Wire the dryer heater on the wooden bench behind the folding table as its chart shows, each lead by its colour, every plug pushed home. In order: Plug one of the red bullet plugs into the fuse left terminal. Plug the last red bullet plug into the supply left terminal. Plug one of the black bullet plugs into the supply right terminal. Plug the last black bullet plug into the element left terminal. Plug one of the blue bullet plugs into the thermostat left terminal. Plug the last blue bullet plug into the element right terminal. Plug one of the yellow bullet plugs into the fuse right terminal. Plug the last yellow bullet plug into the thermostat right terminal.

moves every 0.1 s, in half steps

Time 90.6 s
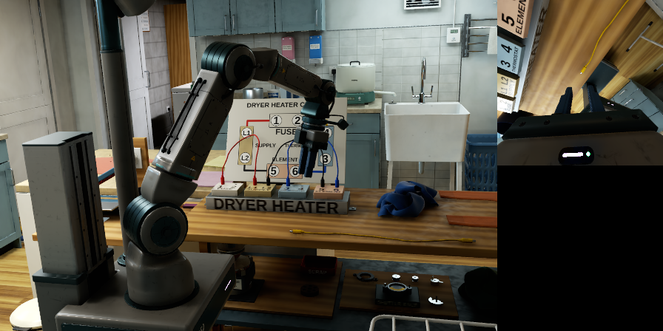C514 R534595598475597493528501404029e488512542

R473574472489556552500
R483582482494556551500
R488578489499552547500
R490570490502546544500
R493558492503538535500
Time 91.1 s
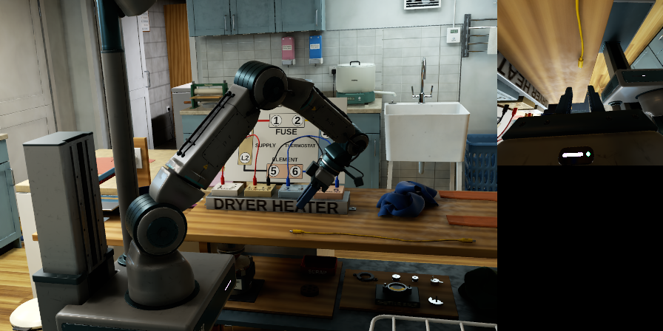C514 R530615594437577512481500402029e505523542

R495548494505526524500
R495538496505516514500
R498526499
R500518500
R498514499
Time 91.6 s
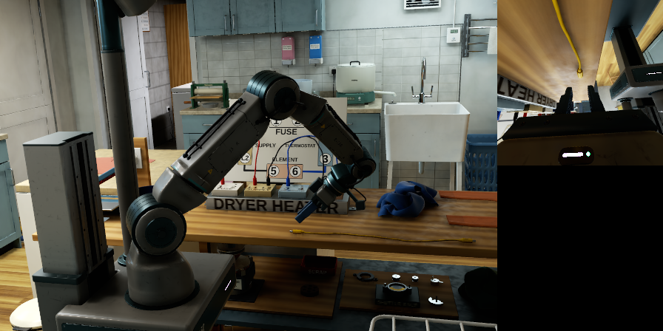C514 R530623594432571520471500404029e512529540

R498510499
R500508500
R500506500
hold
hold
hold
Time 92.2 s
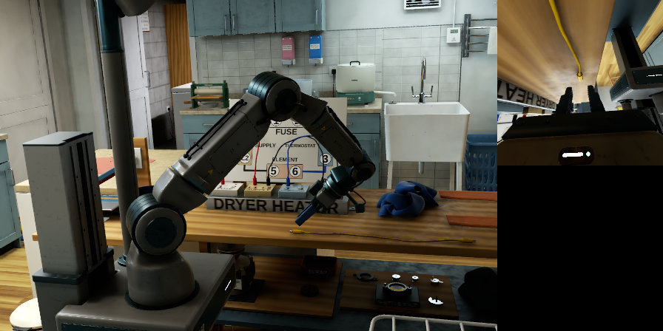C514 R529625593432571520471500404029e512530540

R496514499500500500497
R491528498
R493530500
R497526500
R500522500
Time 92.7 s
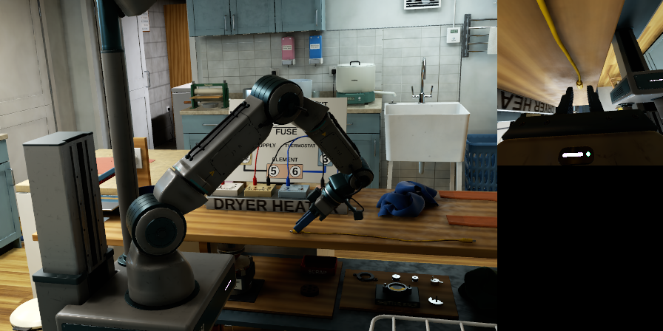C514 R528631593432571520471500404026e514532541

R500518500
R500510500
R500504500500498500474
R500506500
hold
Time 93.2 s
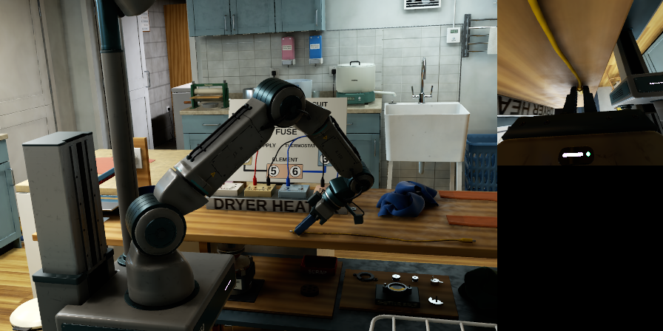C514 R528633593432570520472500404011e515534542

hold
hold
hold
R500506503500502497500
hold
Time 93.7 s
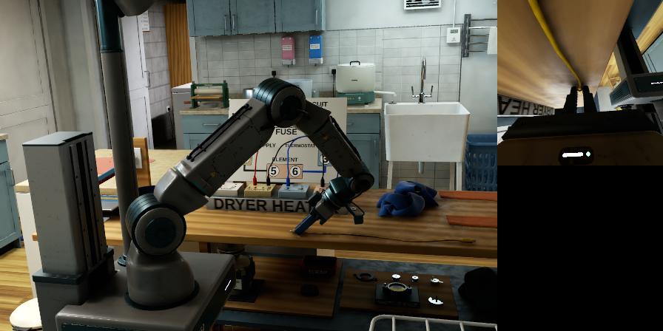C514 R528633593432571520472500404011e515534542

R496498502
R489484502500500497500
R478464503497498490500
R466446505494498478500
R455432506489496464500
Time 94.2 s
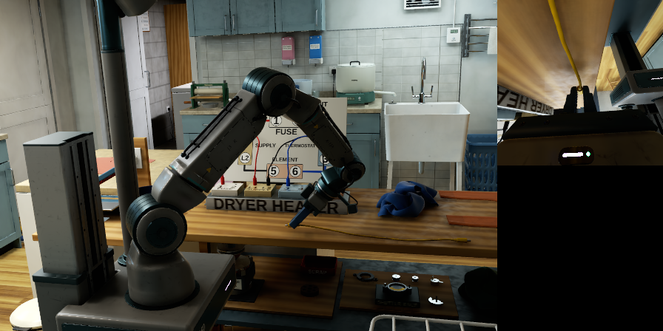C514 R524626594438576518472500404011e507525541

R444416508486492452500
R436406512488484443500
R432402516489474439500
R431410531490468440500
R428422551493464440500
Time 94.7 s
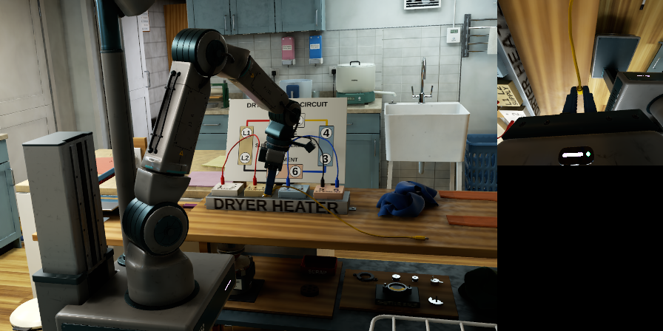C514 R507602599482598502490500400011e470503536

R429440574499462439500
R431458591503462440500
R435470599509462439500
R437474603513462440500
R437476603518462443500
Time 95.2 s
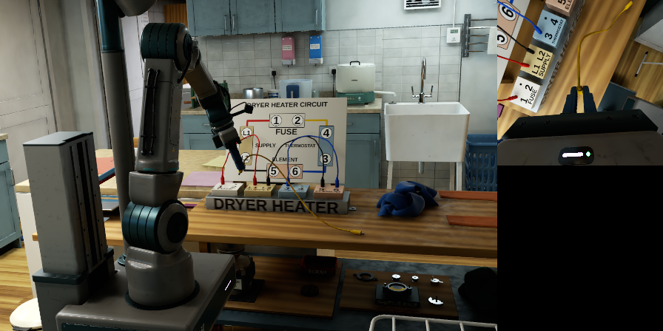C514 R489591622537593509525500403011e455500537

R442476606521460446500
R455482612521460453500
R476488617519460465500
R502506617513462480500
R521526609507462490500
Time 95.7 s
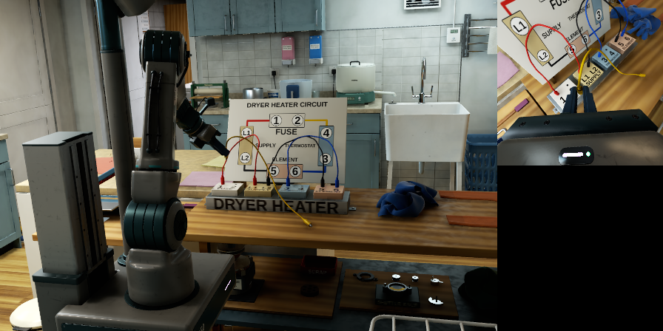C514 R479587652558570541558500419011e452504551

R529550587502462497500
R526570555500462500500
R522576527500466500500
R516568512500474500500
R514554505500484500500
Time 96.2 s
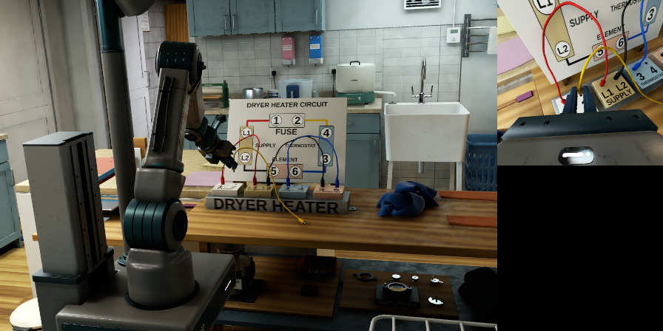C514 R483602667544569557579500439011e458511561

R509540502500492500500
R504528498
R501518498
R501512498
R503508500
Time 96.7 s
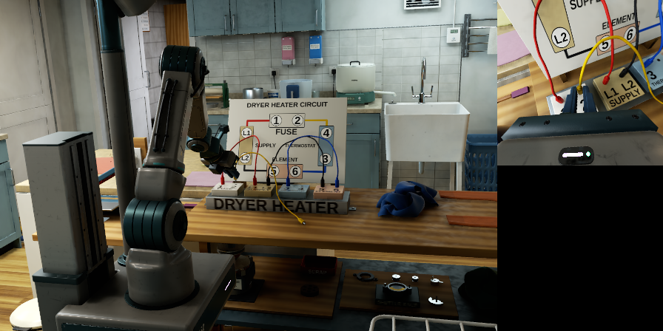C514 R484610667541569560582500443011e459513565

hold
hold
R500500500
hold
hold
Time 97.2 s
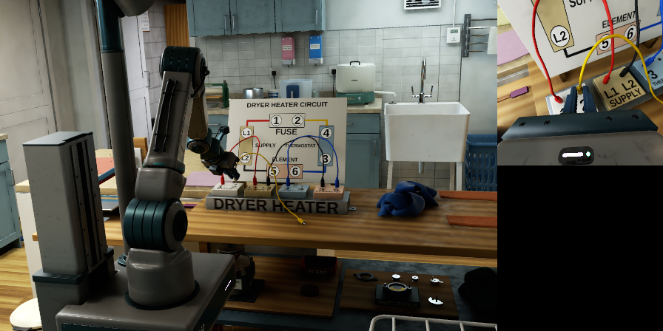C514 R485611667541569559582500443011e460513565

hold
R500502500
R499504502
R498508503
R499510502
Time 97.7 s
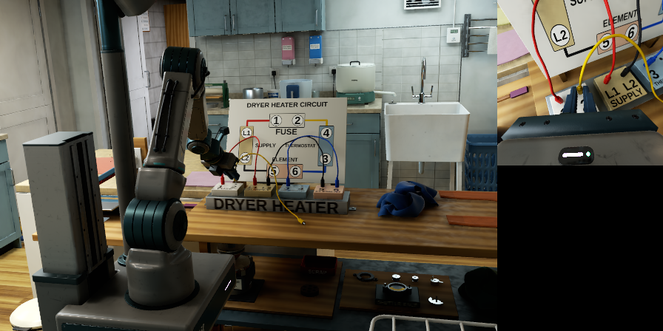C514 R484612668541569559582500443011e460514566

R500512500
R500512500
R500514497
R500516497499500502500
R501518498
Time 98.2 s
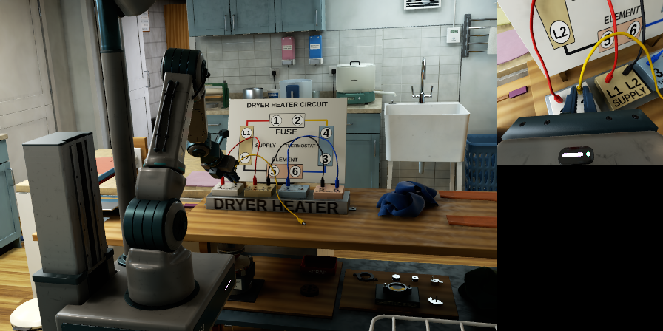C514 R484614668541568560582500443011e460514567

R501522498
R500524500
R500528500
R500526497
R500530497
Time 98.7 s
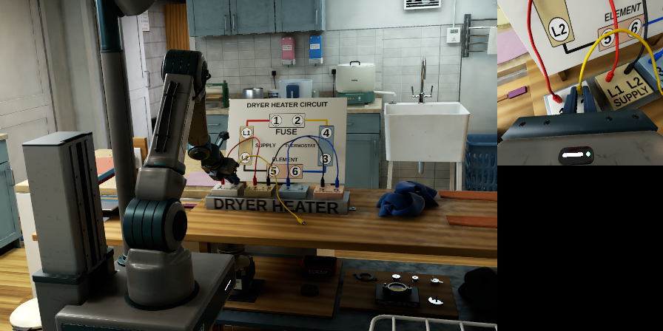C514 R484615668542568561582500443011e460515568

R500502503500500500500
R500502500496500502500
hold
hold
hold
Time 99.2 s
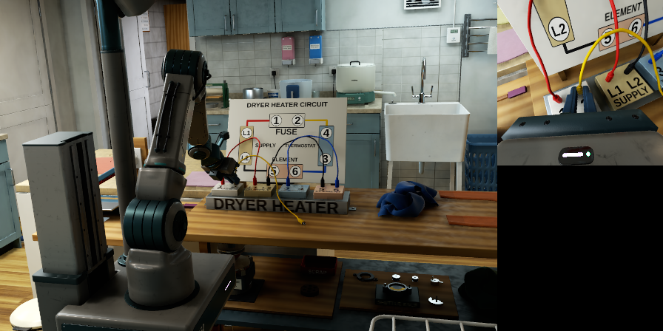C514 R484615668541568560582500443011e460515568

hold
R500500497497500500500
hold
hold
R500498497499500502500
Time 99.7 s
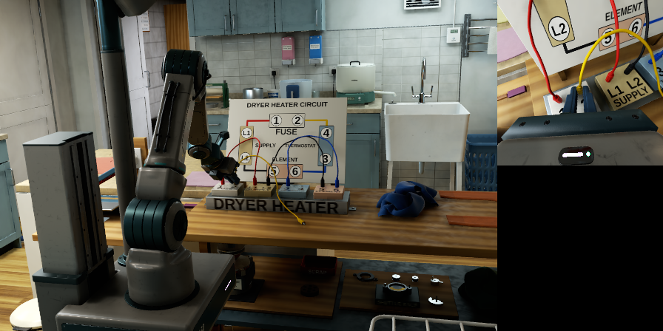C514 R484615668541569560582500443011e460515568

hold
hold
R500498497500500500512
hold
hold
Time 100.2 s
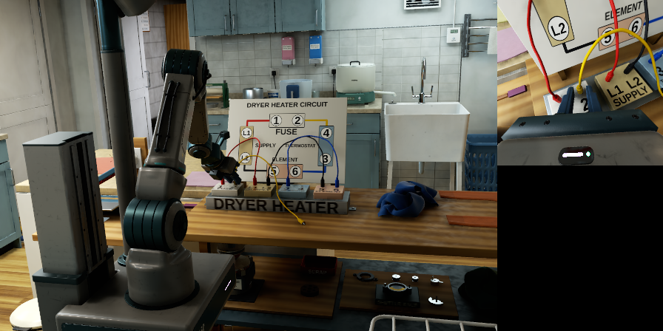C514 R484615668541569560582500443023e460515568

R498500499
R498500499
R496496495
R493490490
R487484480497500500500
R483478472494500505500
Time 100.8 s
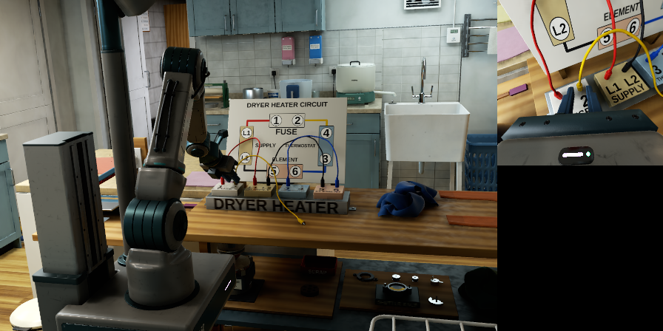C514 R483613666541570559582500443023e459513565

R483472460484500511500
R487468450475500516503
R501472446467500520500
R515478444462500524506
R534488445458496529500
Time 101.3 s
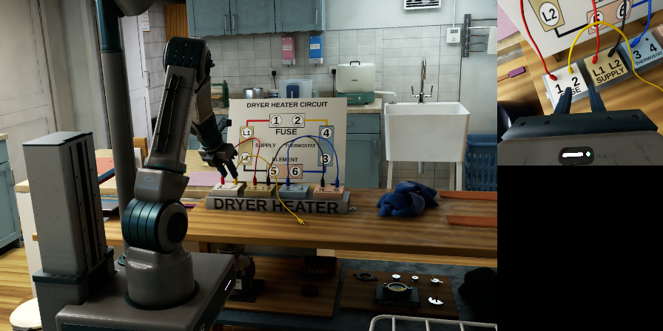C514 R482606653529587541582499443032e465508554

R546496449454492531505
R557504455453482529500
R561506459452470527506
R564506458452462524500
R564506458449458521506
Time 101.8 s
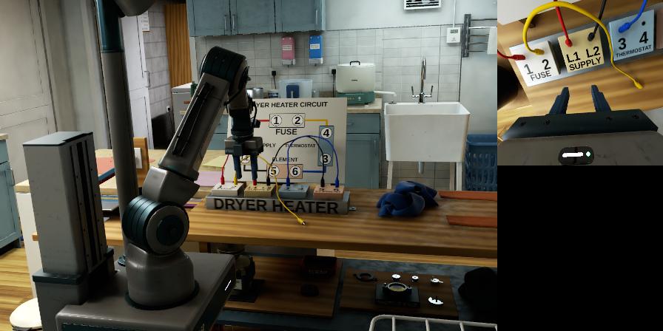C514 R496606641502600503592499462043e486517556

R563508460448454516500
R565510461447454510505
R563508460446454505500
R564508458444454500506
R564508458447454497500
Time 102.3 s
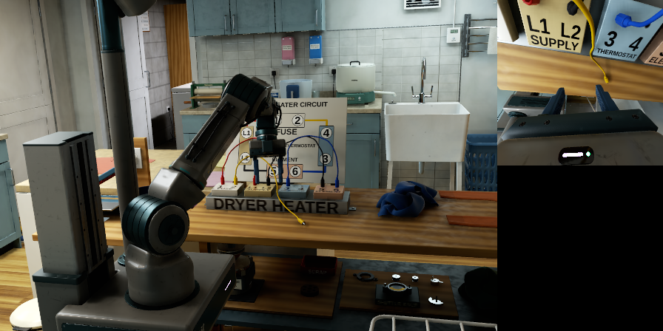C514 R511608631500592461600500499060e495535571

R563508460450454493505e501548541
R562508462458452489500
R559508462470452487500
R553510467484452491500
R545512471494454495500
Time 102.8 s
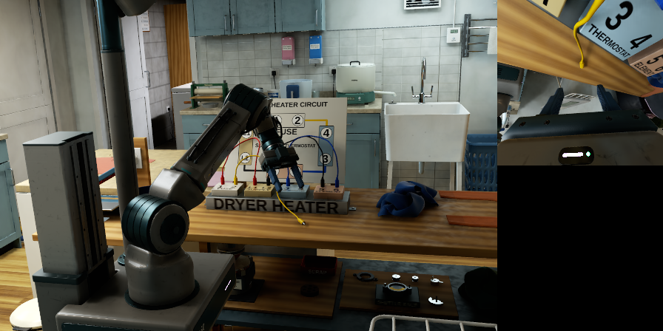C514 R528610620531572438589501546065e495539575

R534516478497456498500
R522522487500458497500
R510520493501468498500
R505516496500478500500
R500514500
